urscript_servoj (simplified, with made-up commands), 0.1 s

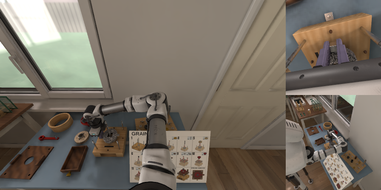R joints 3 95 -105 104 -89 74 0, 576 361 96, 1 0 -100, 98 17 1, 16. Torso joints 675. Base. Camera 256 16 721, 79 15 -60, 18 -98 0
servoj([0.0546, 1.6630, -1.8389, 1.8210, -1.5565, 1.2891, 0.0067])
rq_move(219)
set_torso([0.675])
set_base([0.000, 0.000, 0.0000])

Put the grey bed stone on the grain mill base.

servoj([0.0509, 1.6619, -1.8435, 1.8207, -1.5588, 1.2914, 0.0102])
rq_move(255)
